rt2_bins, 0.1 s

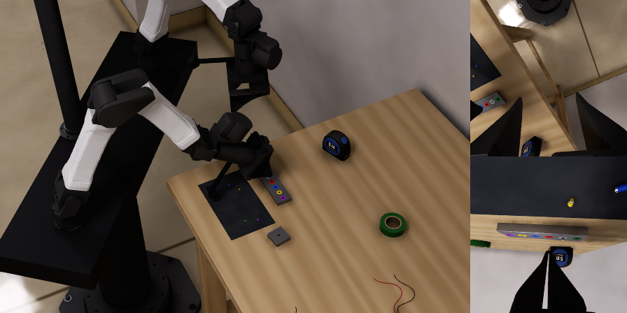R 483 -33 44, 70 44 -56, -53 85 1, 2. L 354 118 141, 4 1 -100, -32 95 -1, 75. Camera 765 -1341 1497, -19 67 -72, 97 24 -3

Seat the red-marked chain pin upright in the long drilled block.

0 129 128 126 128 127 127 255 128 128 128 128 128 128 0
